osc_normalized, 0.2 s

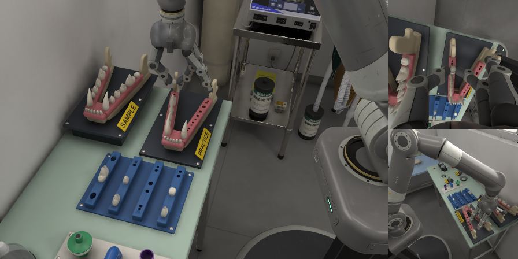R 497 -299 114, -4 0 -100, -100 9 4, 9, tips 0 -18 176, 30 82 183, 0 14 178, -30 94 177. Base. Camera 480 554 746, -4 -72 -70, -100 1 5

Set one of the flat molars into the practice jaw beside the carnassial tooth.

[0.006, 0.004, -0.022, -0.021, 0.014, -0.014, 1.00, 0.000, 0.000, 0.000, 0.000, 0.000, 0.000, 0.000, 0.000, 0.000, 0.000, 0.000, 0.000, 0.000, 0.000, 0.000]
